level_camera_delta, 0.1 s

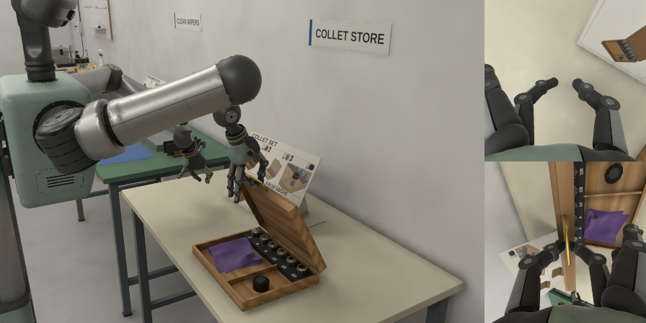R 42 495 1211, 36 91 19, -79 41 -45, 0, tips 0 -9 145, 23 91 139, 0 5 146, -23 86 141. L -164 677 1668, 24 88 41, 86 0 -51, 22, tips 0 21 145, 23 -102 129, 0 -19 146, -23 -103 129. Base. Camera 788, 0 34 94, 100 1 0

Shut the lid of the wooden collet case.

R460523478500500501501t500503499i500499500m500496499r500503498 L500500500t500500500i500500500m500500500r500500500 B500500500
